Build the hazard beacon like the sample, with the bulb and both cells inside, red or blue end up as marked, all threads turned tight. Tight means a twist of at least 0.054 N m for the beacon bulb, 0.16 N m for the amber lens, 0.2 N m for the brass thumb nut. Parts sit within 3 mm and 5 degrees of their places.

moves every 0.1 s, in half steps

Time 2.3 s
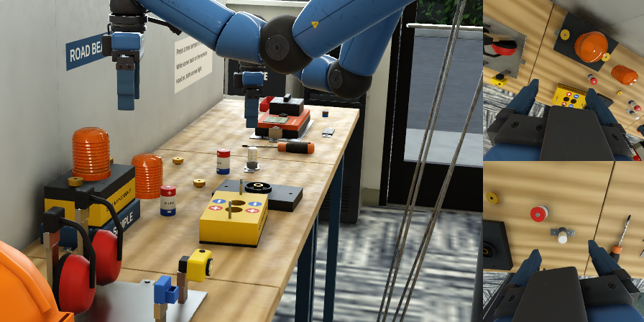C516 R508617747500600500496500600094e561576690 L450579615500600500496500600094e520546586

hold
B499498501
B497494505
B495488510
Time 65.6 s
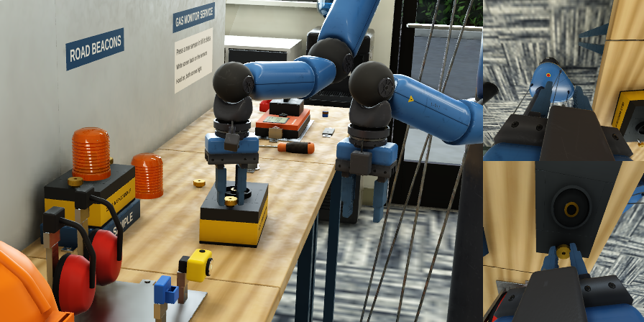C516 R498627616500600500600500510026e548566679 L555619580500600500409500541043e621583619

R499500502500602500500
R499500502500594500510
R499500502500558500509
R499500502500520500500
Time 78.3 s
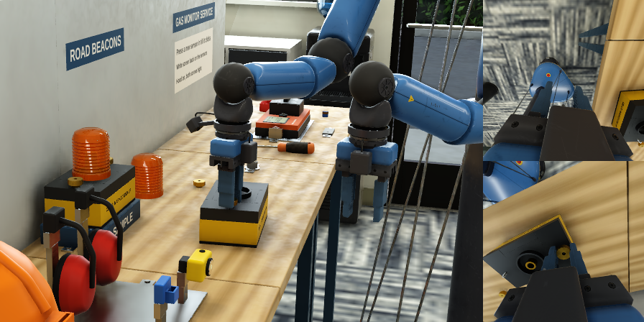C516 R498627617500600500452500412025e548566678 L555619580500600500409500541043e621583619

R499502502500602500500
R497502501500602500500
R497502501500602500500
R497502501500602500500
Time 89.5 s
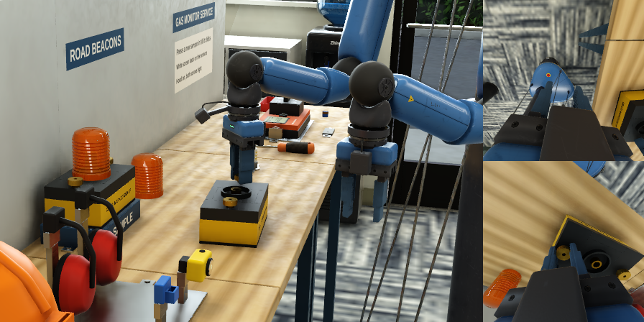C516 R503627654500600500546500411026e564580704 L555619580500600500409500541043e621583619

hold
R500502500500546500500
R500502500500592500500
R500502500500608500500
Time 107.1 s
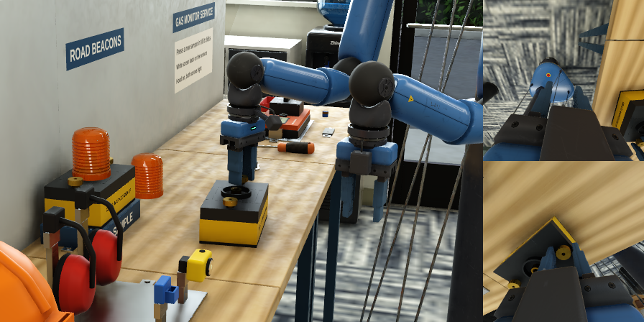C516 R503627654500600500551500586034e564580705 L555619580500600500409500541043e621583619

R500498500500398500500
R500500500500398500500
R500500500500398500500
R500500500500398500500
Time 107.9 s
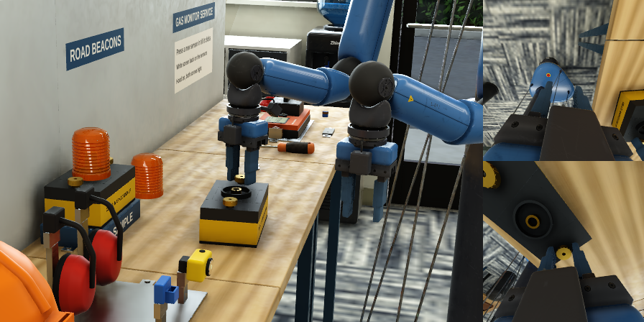C516 R503627654500600500415500552034e564580704 L555619580500600500409500541043e621583619

R500500500500398500500
R502500501500398500500
R502500501500398500500
R500500500500398500500
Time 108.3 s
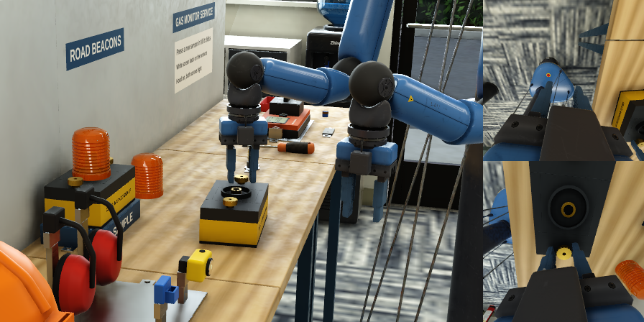C516 R503627654500600500403500477034e564580705 L555619580500600500409500541043e621583619

R500500500500398500500
R500498500500398500500
R500498500500400500500
R500500500500406500500
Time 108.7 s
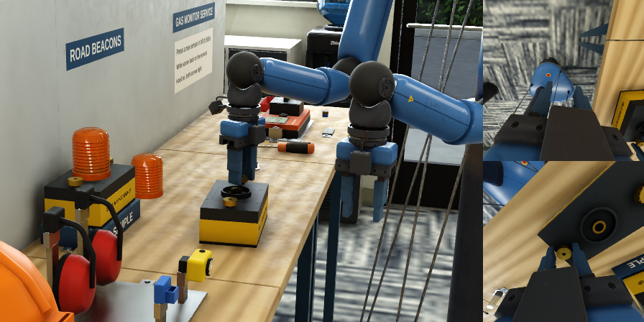C516 R503627654500600500446500416034e564580704 L555619580500600500409500541043e621583619

R500500500500442500500
R500500500500480500500
hold
R500500500500500500465
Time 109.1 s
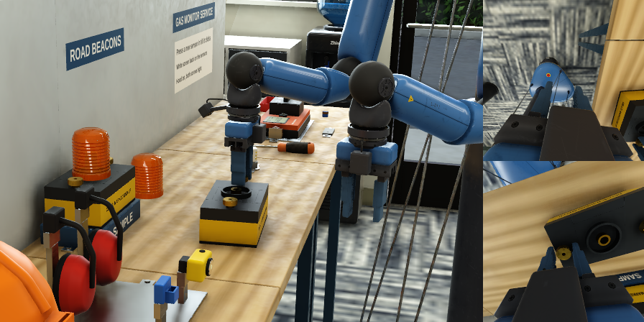C516 R503627654500600500471500404034e564580704 L555619580500600500409500541043e621583619

hold
hold
hold
hold
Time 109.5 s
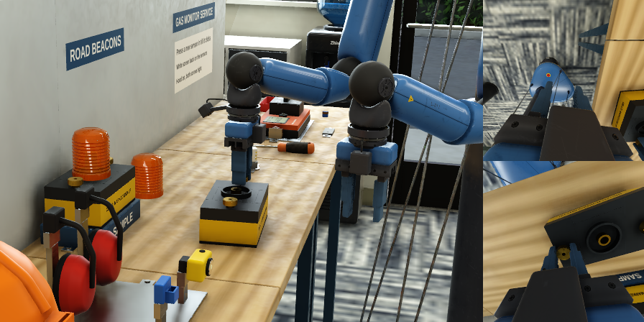C516 R503627654500600500471500404026e564580704 L555619580500600500409500541043e621583619

hold
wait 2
R500498500499544502500
R502498501499588502500
R502498501500600500500
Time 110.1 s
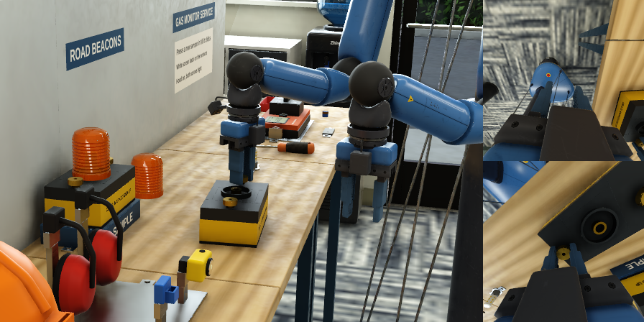C516 R503627654500600500434500425026e564580704 L555619580500600500409500541043e621583619

R502498501500600500500
R502498501500602500500
R502498501500602500500
R502498501500602500500
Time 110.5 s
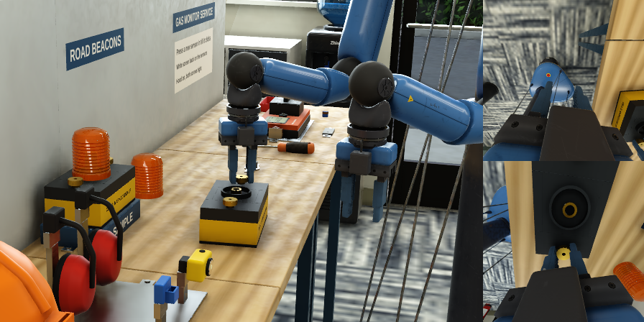C516 R503627654500600500401500483025e564580704 L555619580500600500409500541043e621583619

R502498501500602500500
R502498501500602500500
R502498501500600500500
R502498501500602500500
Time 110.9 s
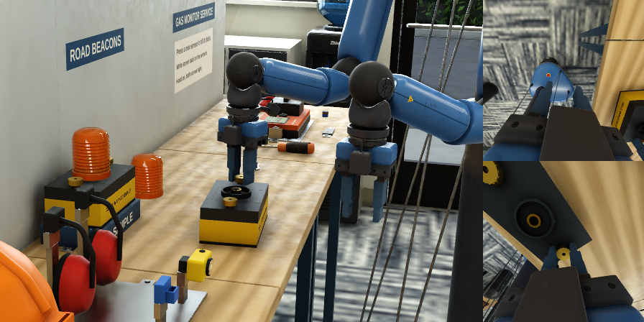C516 R503627654500600500418500557025e564580704 L555619580500600500409500541043e621583619

R502498501500602500500
R502498501500602500500
R502498501500602500500
R502498501500602500500
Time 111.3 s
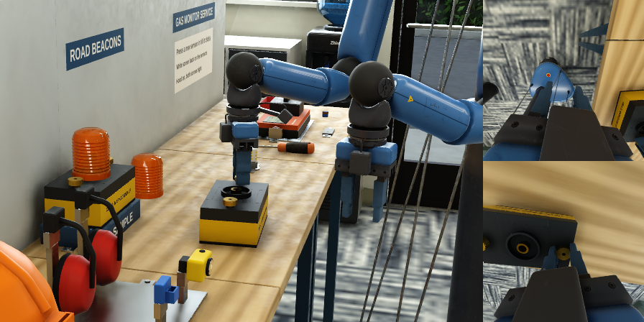C516 R503627654500600500492500600025e564580704 L555619580500600500409500541043e621583619

R502498501500602500500
R503498499500600500500
R503498499500600500500
R503498499500602500500
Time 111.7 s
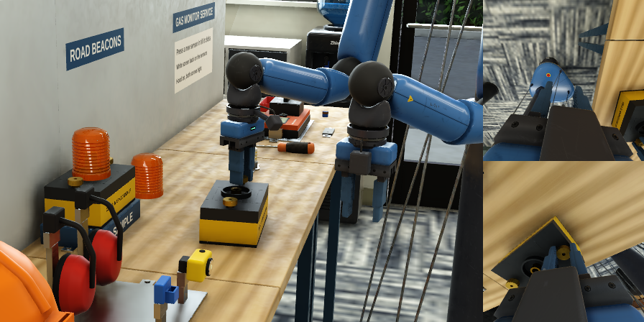C516 R503627654500600500564500577025e564580704 L555619580500600500409500541043e621583619

R502498501500602500500
R502498501500602500500
R503498499500602500500
R501498498500600500500
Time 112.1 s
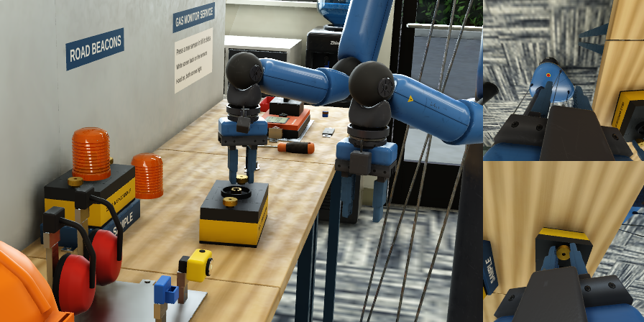C516 R503627654500600500600500510025e564580704 L555619580500600500409500541043e621583619

R500498500500600500500
R500498500500602500500
R500498500500596500510
R500498500500558500509
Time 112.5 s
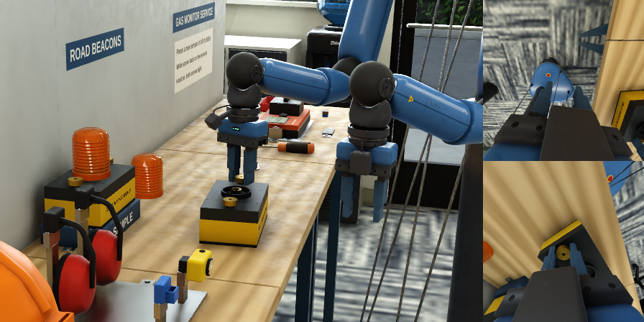C516 R503627654500600500585500447025e564580705 L555619580500600500409500541043e621583619

R500498500500520500500
hold
R502500501500492500500
R502500501500454500500
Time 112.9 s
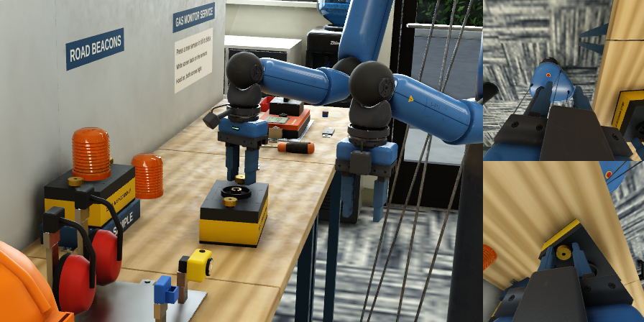C516 R503627654500600500584500445034e564580705 L555619580500600500409500541043e621583619

R500500500500414500500
R500500500500398500500
R500500500500394500500
R500500500500394500500
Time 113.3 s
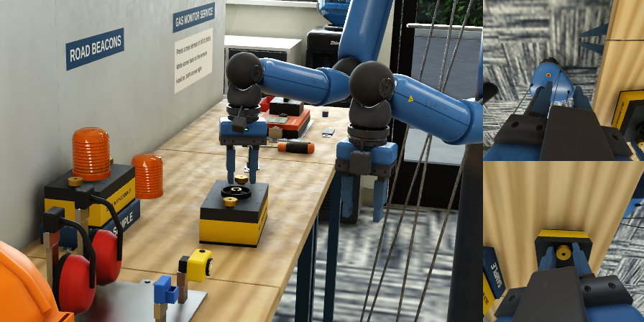C516 R503627654500600500598500519034e564580704 L555619580500600500409500541043e621583619

R500500500500394500500
R500498500500394500500
R500498500500394500500
R500500500500394500500
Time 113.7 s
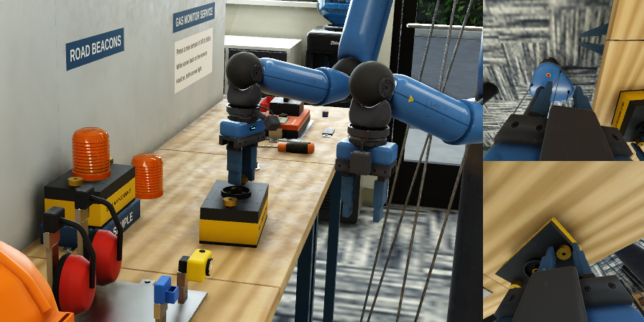C516 R503627654500600500553500584034e564580704 L555619580500600500409500541043e621583619

R502500501500396500500
R502500501500396500500
R500500500500394500500
R500500500500394500500
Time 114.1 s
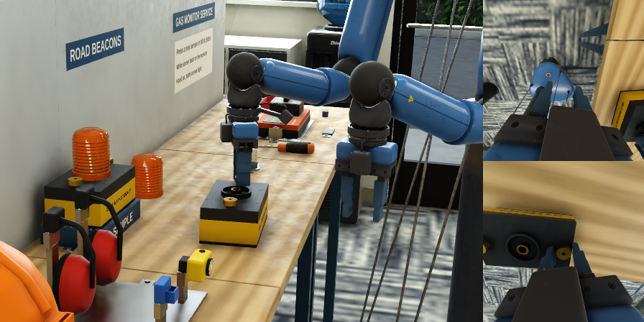C516 R503627654500600500476500597034e564580704 L555619580500600500409500541043e621583619

R500498500500394500500
R500498500500394500500
R500500500500394500500
R500500500500394500500
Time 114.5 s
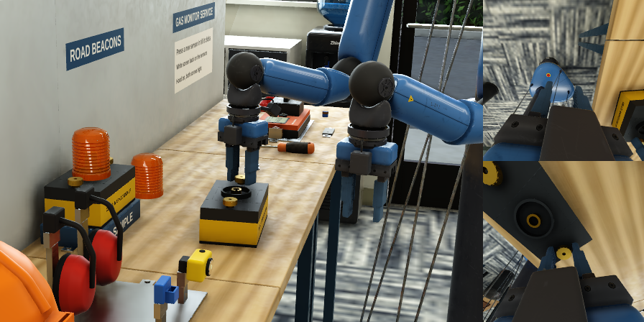C516 R503627654500600500419500558034e564580704 L555619580500600500409500541043e621583619

R500500500500394500500
R500500500500394500500
R500500500500394500500
R500498500500394500500
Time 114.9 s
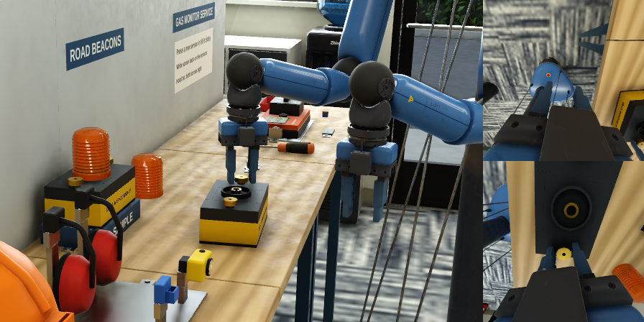C516 R503627654500600500404500471034e564580704 L555619580500600500409500541043e621583619

R502498501500396500500
R502500501500396500500
R500500500500394500500
R500500500500394500500
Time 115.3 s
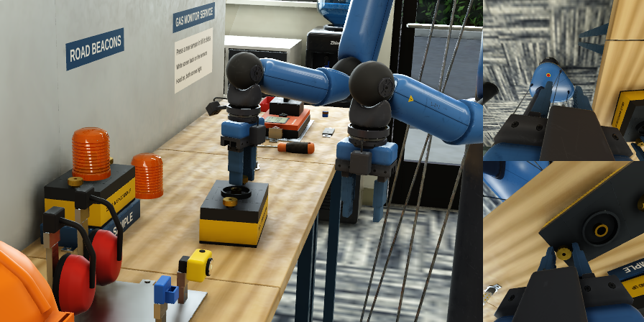C516 R503627654500600500446500416034e564580704 L555619580500600500409500541043e621583619

R500500500500394500500
R500500500500394500500
R500498500500402500500
R500498500500440500500
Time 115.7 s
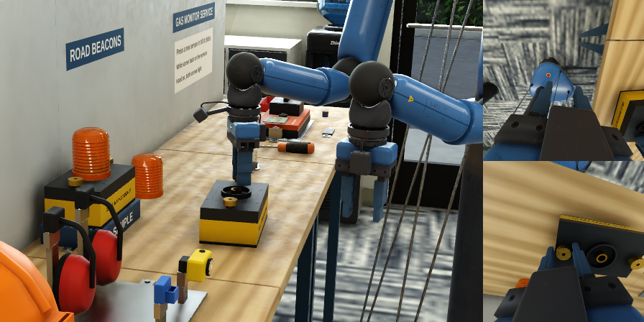C516 R503627654500600500527500404034e564580704 L555619580500600500409500541043e621583619

R500500500500480500500
hold
R500500500500500500465
hold
hold
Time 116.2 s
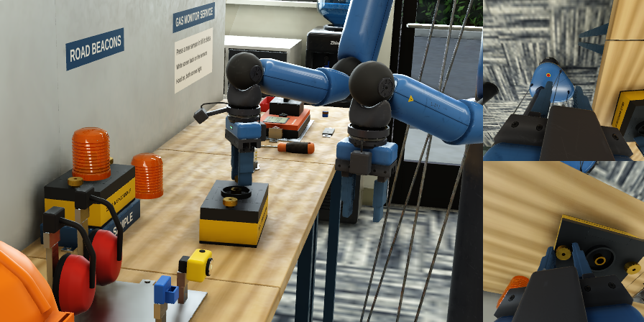C516 R503627654500600501530500405033e564580704 L555619580500600500409500541043e621583619

hold
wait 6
R503498499
hold
hold
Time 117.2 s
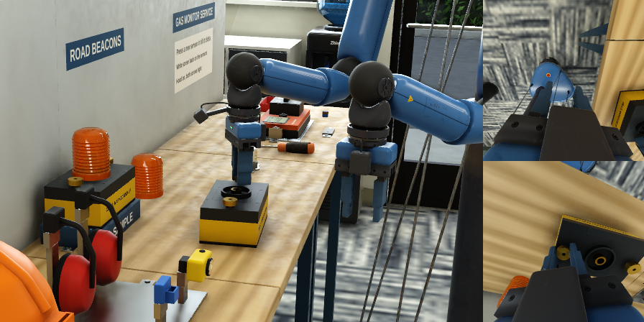C516 R503627654500600501530500405026e564580704 L555619580500600500409500541043e621583619

hold
R503498499500542500500
R503498499499586502500
R503500499499602502500
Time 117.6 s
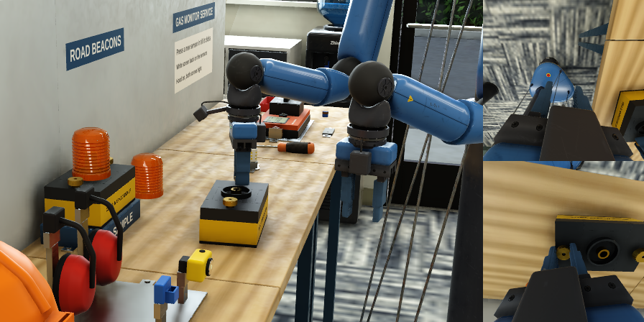C516 R503627654500600500499500400026e564580704 L555619580500600500409500541043e621583619

R503500499498602499500
R503500499498602499500
R503500499500604500500
R503500499500604500500
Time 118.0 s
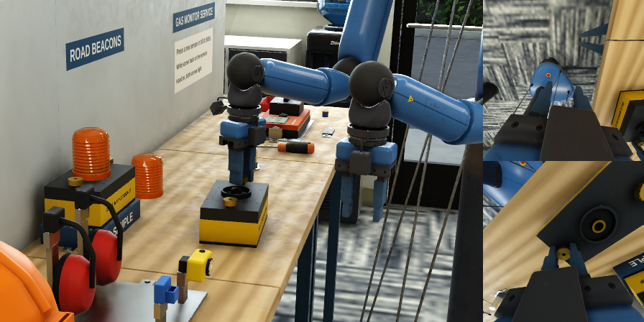C516 R503628654500600500429500429026e564580704 L555619580500600500409500541043e621583619

R503500499498602499500
R503500499498602499500
R503500499500604500500
R503500499500604500500
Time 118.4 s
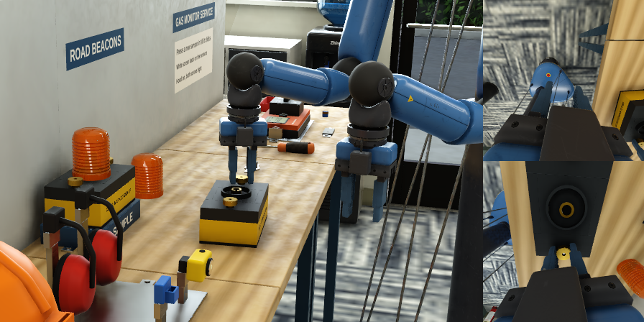C516 R503628654500600500400500499026e564580704 L555619580500600500409500541043e621583619

R503500499500602500500
R503500499498602499500
R503500499498604499500
R503500499500604500500
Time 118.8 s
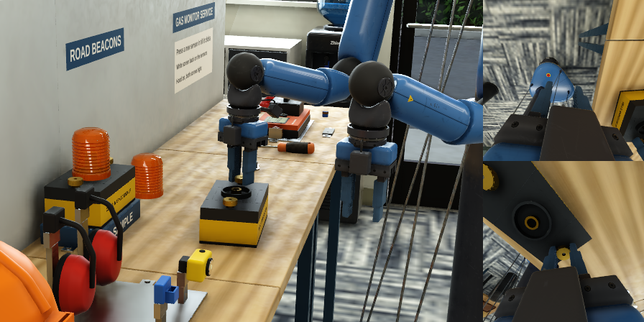C516 R503628654500600500428500570026e564580705 L555619580500600500409500541043e621583619

R504500500500602500500
R504500500500602500500
R503502499499604497500
R503502499499604497500
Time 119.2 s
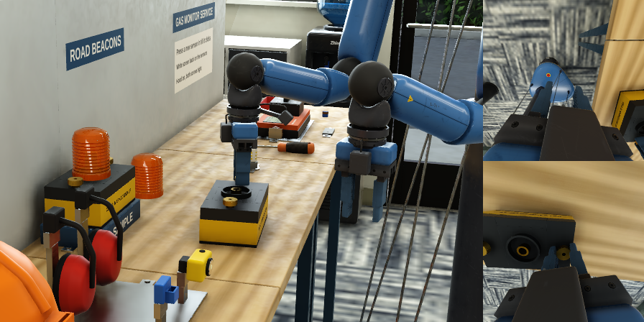C516 R503628654499600500488500599026e564580704 L555619580500600500409500541043e621583619

R503502499500602500500
R503502499500602500500
R503502499500602500500
R503502499500604500500
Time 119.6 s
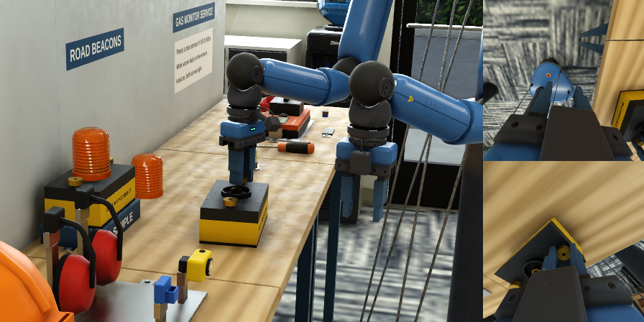C516 R503628654500600500568500573026e564580704 L555619580500600500409500541043e621583619

R503502499498604499500
R503502499498604499500
R502502501500596500500
R502502501500560500500
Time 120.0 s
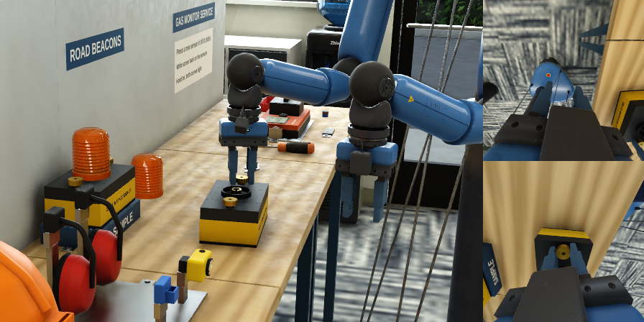C516 R503628653500600500600500506026e564580704 L555619580500600500409500540043e621583619

R502502501501522498500
hold
hold
R503500503500500500513
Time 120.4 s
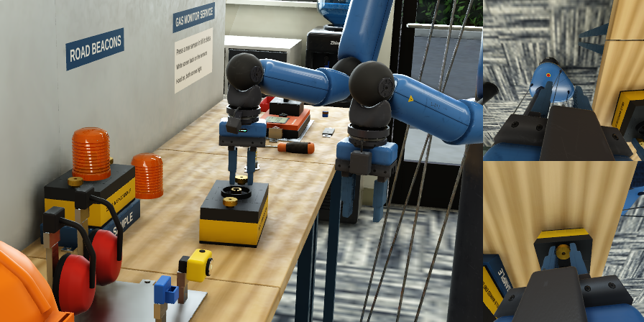C516 R503628653500600500600500497026e564580704 L555619580500600500409500541043e621583619

hold
hold
hold
hold
hold
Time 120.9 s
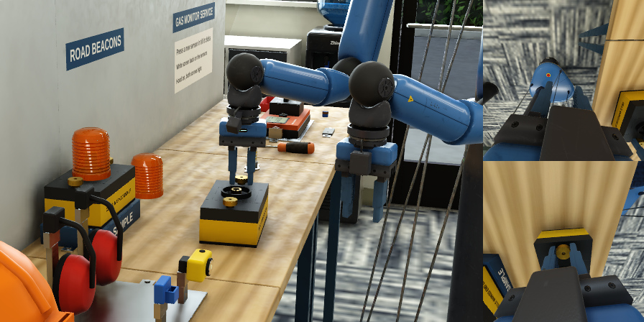C516 R503628653500600500600500497029e564580705 L555619580500600500409500541043e621583619

hold
R500500500
R498496499
R498478499
